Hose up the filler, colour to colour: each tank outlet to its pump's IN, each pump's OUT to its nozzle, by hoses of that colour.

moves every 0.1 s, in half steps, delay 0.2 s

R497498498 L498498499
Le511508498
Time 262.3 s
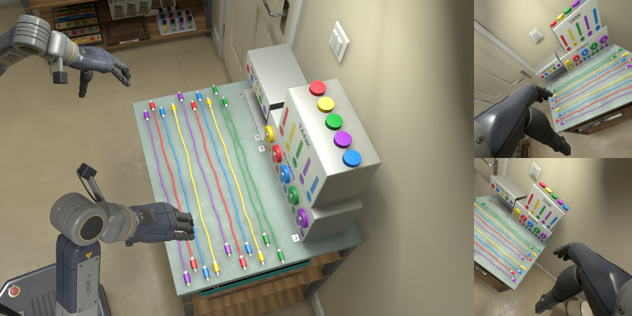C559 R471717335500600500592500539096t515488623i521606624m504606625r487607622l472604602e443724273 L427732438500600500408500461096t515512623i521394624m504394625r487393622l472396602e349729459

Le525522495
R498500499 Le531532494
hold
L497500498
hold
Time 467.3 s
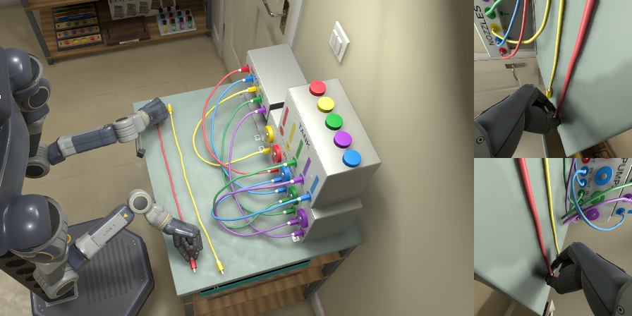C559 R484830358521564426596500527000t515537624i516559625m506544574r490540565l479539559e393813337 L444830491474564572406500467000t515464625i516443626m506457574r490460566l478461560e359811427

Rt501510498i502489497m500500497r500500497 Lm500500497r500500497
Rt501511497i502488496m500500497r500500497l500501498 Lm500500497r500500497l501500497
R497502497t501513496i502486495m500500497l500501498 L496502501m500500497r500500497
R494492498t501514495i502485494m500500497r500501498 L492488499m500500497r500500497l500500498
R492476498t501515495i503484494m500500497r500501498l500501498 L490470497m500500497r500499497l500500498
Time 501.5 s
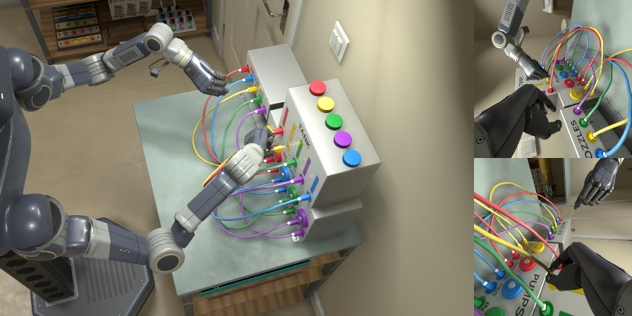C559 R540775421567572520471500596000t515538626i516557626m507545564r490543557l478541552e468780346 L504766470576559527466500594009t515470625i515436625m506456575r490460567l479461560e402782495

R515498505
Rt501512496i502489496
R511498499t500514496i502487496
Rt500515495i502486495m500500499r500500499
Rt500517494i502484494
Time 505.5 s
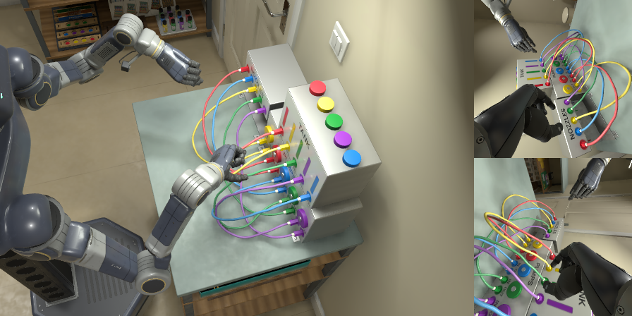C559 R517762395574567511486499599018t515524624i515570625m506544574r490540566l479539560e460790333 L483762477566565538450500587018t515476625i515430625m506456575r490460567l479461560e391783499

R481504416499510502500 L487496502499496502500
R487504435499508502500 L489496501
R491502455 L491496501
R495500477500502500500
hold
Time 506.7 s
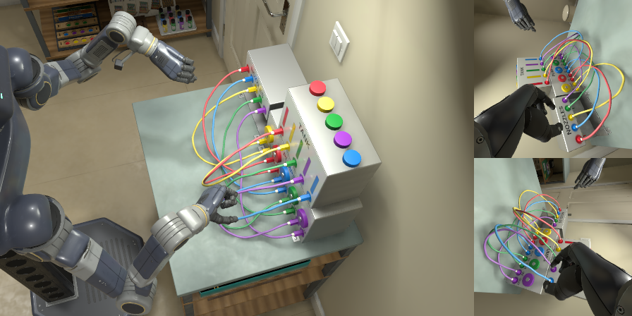C559 R512764368574567503496500600018t515524624i515570625m506544574r490540566l479539560e451795322 L479761478563567539448500585018t515476625i515430625m506456575r490460567l479461560e390783499

L553528513499512502500i500505500
L569536516499516502500t500496499i500503499m500500499r500500499
L580542519500518500500t501492498i501508498m500500498r500500498l500499498
L586544521498520499500t500498499i500503499m500500499r500500499l500500499
L586546521497520501500t501494499i501506499m500500499r500500498l500500498
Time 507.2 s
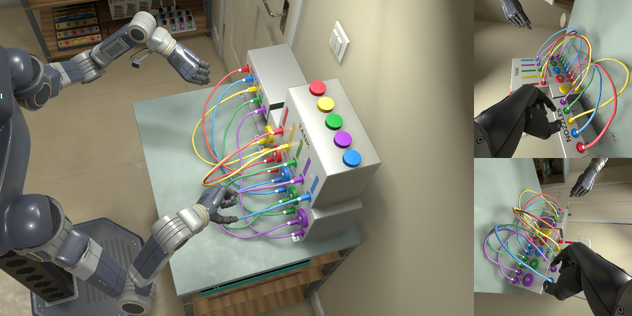C559 R512764368574567503496500600018t515524624i515570625m506544574r490540566l479539560e451795322 L492768481566568532456499590008t515469624i516436625m506456574r490460566l479461560e394783498

L584546520499518502500t500490497i501510497m500500497r500500497l501500497
L574548519500512500500t501489497i502511497e545478491
L562552518501506498500t499508502i499492502m500500502r500500502l500500502e535486490
L550552516i498489503m500501503r500500502l500501502
R496498499 L538548512m500500502r500500502l500500502
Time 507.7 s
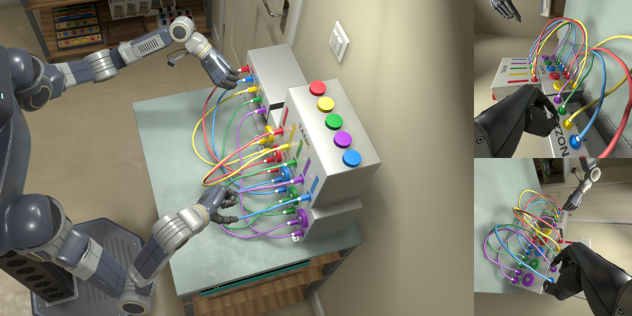C559 R512764368574567503496500600018t515524624i515570625m506544574r490540566l479539560e451795322 L515782487568570521470500595000t516459622i517447622m506456570r490460562l479461556e406778496

L523540507500500500500m500500501r500500502l500500501
L510532501l500500501
L502516501
hold
hold
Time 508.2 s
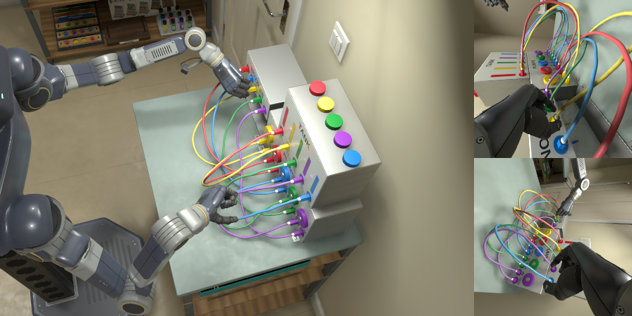C559 R512764368574567503496500600018t515524624i515570625m506544574r490540566l479539560e451795322 L523794489569570521471500596008t515470624i515437625m506457574r490460566l479461559e411779492

Lt500495500i500503500
Li500504500
Lt500495500i500504500
Lt500495500i501504500
Lt500495500i501504500
Lt500499500i501504500
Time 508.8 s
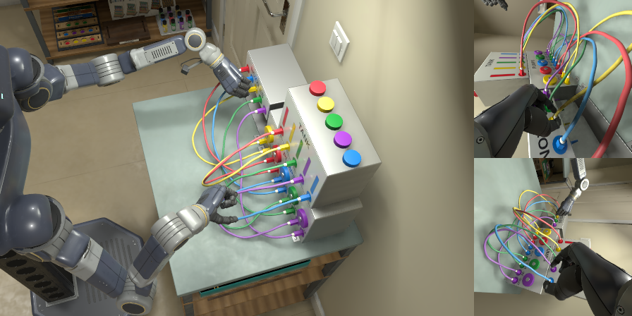C559 R512764368574567503496500600018t515524624i515570625m506544574r490540566l479539560e451795322 L523793489569569521471500596002t515465624i516440625m506457574r490460566l479461559e411779492

Lt500498500i500501500
Lt501492498i501507498m500500499r500500499
Lt501485495i502513495m500500497r500500497l501499498
Lt502482493i503517493
Lm500500497r500500497l501500497
Lt501483494i502516494m500500497r500500497l500500498
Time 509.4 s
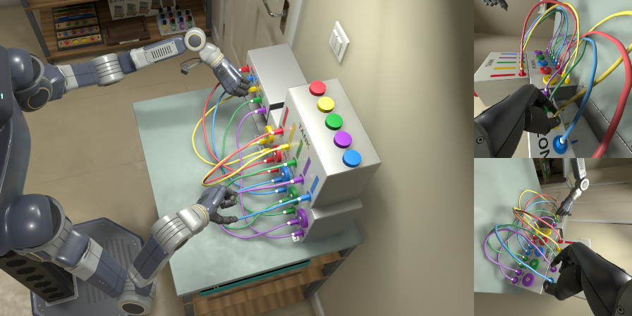C559 R512764368574567503496500600018t515524624i515570625m506544574r490540566l479539560e451795322 L523793489569569521471500596000t515462625i516443626m506457573r490460565l479461559e411779492

Lm500500497r500500497l500500498
Lm500500497r500500497l500500498
Lm500500497r500500497l500499498
hold
Lm500500497r500499498l500499498
hold
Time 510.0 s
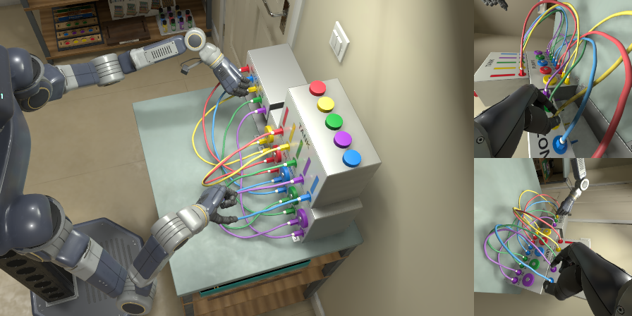C559 R512764368574567503496500600018t515524624i515570625m506544574r490540566l479539560e451795322 L523793489569570521471500596000t515462625i516444625m506456567r491460559l479460554e411779492

hold
L506498502t502475489i504523489m500499499r499499499l500499499
L513498504t504469485i506529485m500499499
L517498507m500499499l500499499
L522498509t503469485r500499499
L526498510i505529485m500500499
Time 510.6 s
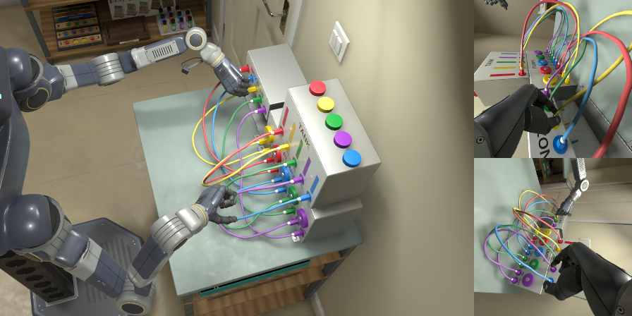C559 R511763368574567503496500600018t515524624i515570625m506544574r490540566l479539560e451795322 L523793489568570521471500596000t516462624i517444625m507455564r490459557l478458552e412778492

L527498513r500499499
L527500513
hold
hold
L516500509
L507500504r500499500
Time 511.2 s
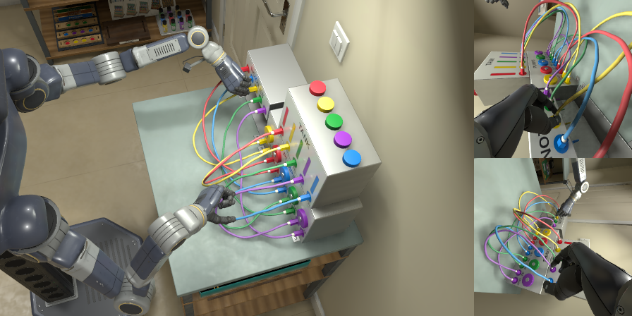C559 R511763368575567503496500600018t515524624i515570625m506544574r490540566l479539560e451795322 L524793489568571520472500596000t516461624i518444625m507455563r490458556l478458551e415776491

L500498500t501478490i502521490m500500502r500500501l501501501
L492498498t500495497i500505497m500501507r500501503l500501503
L493498496t498507500i498494500m500502508r500502508l500502504
Lt498509500i497492500m500501509r500501505l501502507
Lt498508500i497492500m500500502
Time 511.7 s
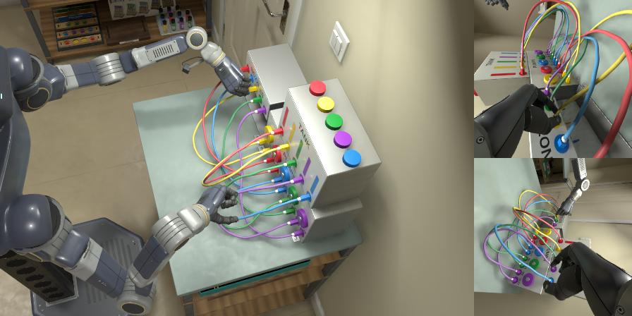C559 R512764368574567503497500600018t515524624i515570625m506544574r490540566l479539560e451795322 L524793489569570521471500596000t517462624i519444625m507456565r490458558l478459552e412778492

L494494500t499504500i498496500m500500502r500500502
L490486499t500501500i499500500m500500502r500501503l500500501
L480472496t500499500r500500502
L463458490501498498500r500500502
L443452488501494498500r500500501e463510518
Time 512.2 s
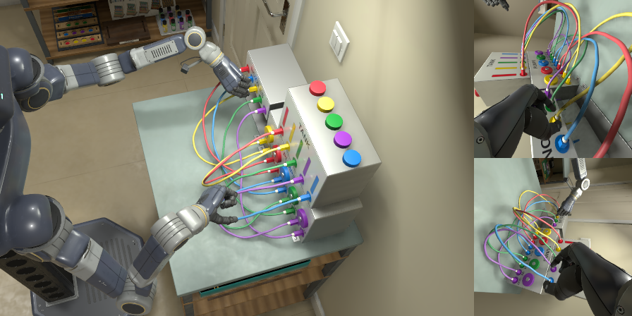C559 R512764368574567503497500600018t515524624i515570625m506544574r490540566l479539560e451795322 L522792489569570521471500596010t515471624i515436625m507457573r490460564l479461559e411779492

L426450487501490496500e450516518
L415450490501488496500t500505500i500495500
L411452497501488498500t500509500i500491500
L411456503501486498500
L413456510500484500500
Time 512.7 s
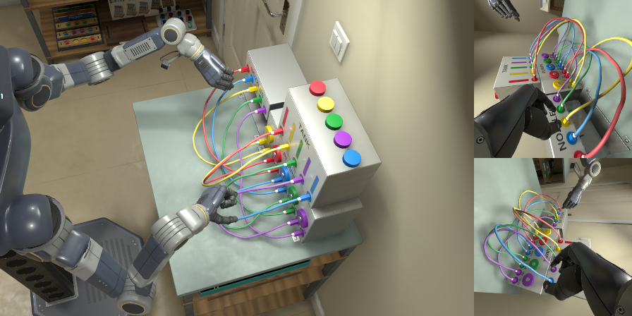C559 R512763368574567503496500600018t515524624i515570625m506544574r490540566l479539560e451795322 L506779487569567526464500593010t515471624i515435625m507457574r490460566l479461559e400783496

L413458516500484500500
L419462518500486500500e458500512
L427466517499488502500e464496514
L445472514499490502500e476494509
L462482507e484496505
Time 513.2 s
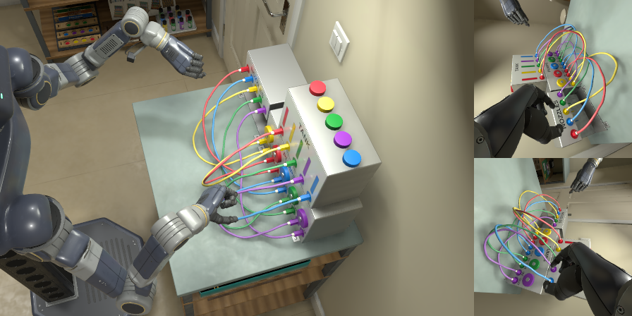C559 R512764368574567503496500600018t515524624i515570625m506544574r490540566l479539560e451795322 L483768490566566536452500588021t515479624i515427625m507457575r490460566l479461559e386786498

L480492502500498500500
L494496500500498500500
hold
hold
hold
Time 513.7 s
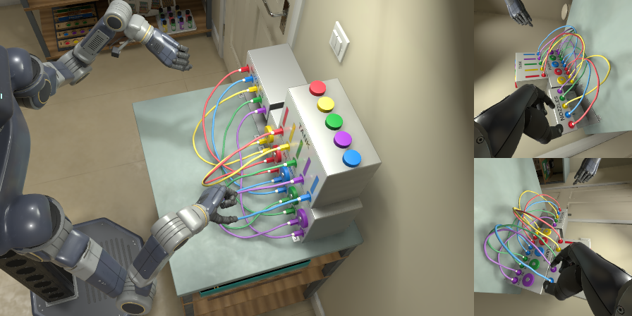C559 R512764368574567503496500600018t515524624i515570625m506544574r490540566l479539560e451795322 L474764492563567539447500585022t515479624i515427625m507457575r490460566l479461559e382786499

hold
hold
hold
hold
hold
